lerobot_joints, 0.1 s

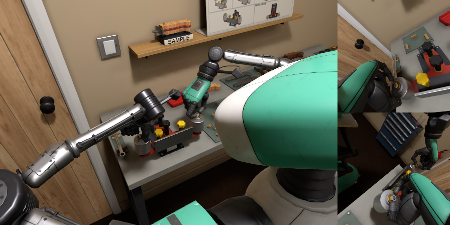R joints 108 45 -90 93 128 -76 -60, 474 -86 134, 1 0 -100, -29 96 0, 9, tips 17 29 107, 18 63 108, 6 43 65, -9 40 59, -21 40 53. L joints 120 51 -99 126 68 -87 89, 475 136 134, 0 -1 -100, -97 -25 0, 8, tips 18 -31 106, 18 -64 107, 7 -44 69, -10 -41 61, -22 -40 55. Torso joints 221. Base. Camera -24 263 627, 71 -34 -62, -46 -88 -5
{"right_j1.pos": 107.5, "right_j2.pos": 45.0, "right_j3.pos": -89.8, "right_j4.pos": 93.2, "right_j5.pos": 128.0, "right_j6.pos": -76.2, "right_j7.pos": -60.5, "right_grip.pos": 10, "right_thumb_x.pos": 17.0, "right_thumb_y.pos": 28.9, "right_thumb_z.pos": 107.2, "right_index_x.pos": 17.7, "right_index_y.pos": 63.4, "right_index_z.pos": 108.4, "right_middle_x.pos": 6.1, "right_middle_y.pos": 43.2, "right_middle_z.pos": 65.5, "right_ring_x.pos": -9.2, "right_ring_y.pos": 40.1, "right_ring_z.pos": 59.0, "right_little_x.pos": -21.4, "right_little_y.pos": 40.2, "right_little_z.pos": 53.3, "left_j1.pos": 120.5, "left_j2.pos": 51.4, "left_j3.pos": -99.1, "left_j4.pos": 125.7, "left_j5.pos": 68.4, "left_j6.pos": -87.1, "left_j7.pos": 89.0, "left_grip.pos": 8, "left_thumb_x.pos": 17.7, "left_thumb_y.pos": -31.1, "left_thumb_z.pos": 106.0, "left_index_x.pos": 18.3, "left_index_y.pos": -64.0, "left_index_z.pos": 107.2, "left_middle_x.pos": 6.6, "left_middle_y.pos": -43.9, "left_middle_z.pos": 68.7, "left_ring_x.pos": -9.7, "left_ring_y.pos": -40.6, "left_ring_z.pos": 61.1, "left_little_x.pos": -21.9, "left_little_y.pos": -40.5, "left_little_z.pos": 55.3, "t1.pos": 220.5, "forward.pos": 0.0, "left.pos": 0.0, "turn_left.pos": 0.0}

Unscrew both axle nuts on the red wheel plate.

{"right_j1.pos": 108.7, "right_j2.pos": 46.2, "right_j3.pos": -91.0, "right_j4.pos": 94.9, "right_j5.pos": 127.5, "right_j6.pos": -73.7, "right_j7.pos": -57.0, "right_grip.pos": 11, "right_thumb_x.pos": 17.0, "right_thumb_y.pos": 28.7, "right_thumb_z.pos": 107.4, "right_index_x.pos": 17.6, "right_index_y.pos": 65.0, "right_index_z.pos": 108.4, "right_middle_x.pos": 6.1, "right_middle_y.pos": 43.2, "right_middle_z.pos": 71.7, "right_ring_x.pos": -9.8, "right_ring_y.pos": 40.1, "right_ring_z.pos": 62.5, "right_little_x.pos": -20.9, "right_little_y.pos": 39.9, "right_little_z.pos": 55.2, "left_j1.pos": 120.3, "left_j2.pos": 53.1, "left_j3.pos": -98.9, "left_j4.pos": 126.3, "left_j5.pos": 68.4, "left_j6.pos": -84.5, "left_j7.pos": 84.5, "left_grip.pos": 10, "left_thumb_x.pos": 17.2, "left_thumb_y.pos": -29.2, "left_thumb_z.pos": 106.0, "left_index_x.pos": 17.3, "left_index_y.pos": -64.8, "left_index_z.pos": 107.3, "left_middle_x.pos": 6.6, "left_middle_y.pos": -43.9, "left_middle_z.pos": 72.8, "left_ring_x.pos": -9.7, "left_ring_y.pos": -40.6, "left_ring_z.pos": 63.0, "left_little_x.pos": -20.9, "left_little_y.pos": -39.5, "left_little_z.pos": 58.2, "t1.pos": 220.3, "forward.pos": 0.1, "left.pos": 0.0, "turn_left.pos": 0.0}
